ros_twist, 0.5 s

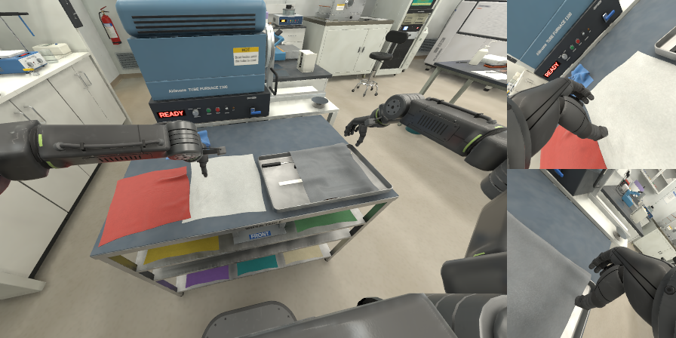R 597 -505 105, -1 0 -100, 100 1 -1, 55, tips 13 6 105, 18 74 105, 3 74 105, -10 74 102, -23 75 91. L 544 65 110, 0 0 -100, -100 -1 0, 55, tips 13 -7 105, 18 -74 105, 3 -75 105, -10 -74 102, -23 -74 92. Base. Camera 133 -17 504, 68 -13 -72, -19 -98 0

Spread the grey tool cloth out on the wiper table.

right_twist: {linear: {x: 0.004, y: -0.003, z: -0.004}, angular: {x: 0.00, y: 0.00, z: 0.00}}
right_gripper: {position: 0.050}
right_thumb: {thumb_x: 0.000, thumb_y: 0.002, thumb_z: -0.001}
right_index: {index_x: 0.000, index_y: 0.000, index_z: 0.000}
right_middle: {middle_x: 0.000, middle_y: -0.003, middle_z: 0.000}
right_ring: {ring_x: 0.000, ring_y: -0.004, ring_z: 0.000}
right_little: {little_x: 0.000, little_y: 0.000, little_z: 0.000}
left_twist: {linear: {x: -0.002, y: -0.001, z: -0.001}, angular: {x: 0.00, y: 0.00, z: 0.00}}
left_gripper: {position: 0.050}
left_thumb: {thumb_x: 0.000, thumb_y: -0.002, thumb_z: -0.001}
left_index: {index_x: 0.000, index_y: 0.000, index_z: 0.000}
left_middle: {middle_x: 0.000, middle_y: 0.006, middle_z: 0.000}
left_ring: {ring_x: 0.000, ring_y: 0.004, ring_z: 0.000}
left_little: {little_x: 0.000, little_y: 0.000, little_z: 0.000}
cmd_vel: {linear: {x: 0.000, y: 0.000}, angular: {z: 0.000}}
